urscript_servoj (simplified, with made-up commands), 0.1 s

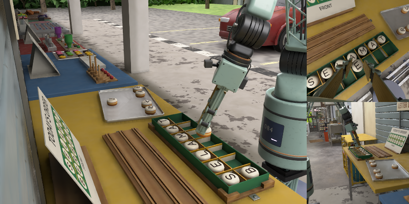R joints -24 25 124 -42 29 101, 664 165 102, 27 -24 -93, -65 -76 1, 48. Torso joints 24. Camera 1198 912 532, -39 -85 -36, -91 42 -1
servoj([-0.4240, 0.4306, 2.1621, -0.7330, 0.5081, 1.7639])
rq_move(186)
set_torso([0.024])

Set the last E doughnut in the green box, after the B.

servoj([-0.5061, 0.4512, 2.1202, -0.6688, 0.5514, 1.8099])
